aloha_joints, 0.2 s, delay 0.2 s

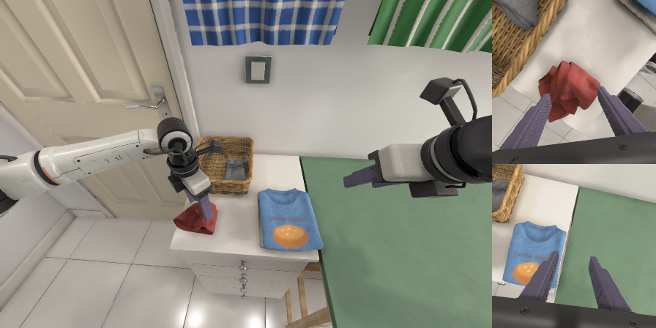R joints 91 72 -73 143 -103 90 70, 401 -255 1042, 50 0 -87, 0 -100 0, 51. L joints 75 36 -83 101 -101 89 17, 446 138 868, -2 -2 -100, -74 -67 3, 77. Torso joints 373. Base. Head 0 45. Camera 151 0 1344, 71 0 -71, 0 -100 0
[1.304, 0.628, -1.454, 1.766, -1.763, 1.557, 0.295, 0.60, 1.597, 1.254, -1.275, 2.491, -1.803, 1.579, 1.214, 0.40, 0.373, 0.000, 0.000, 0.000, -0.001, 0.783]

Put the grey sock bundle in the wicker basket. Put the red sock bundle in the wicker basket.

[1.326, 0.623, -1.462, 1.774, -1.750, 1.562, 0.035, 0.72, 1.597, 1.254, -1.275, 2.492, -1.803, 1.579, 1.214, 0.40, 0.373, 0.000, 0.000, 0.000, -0.003, 0.781]
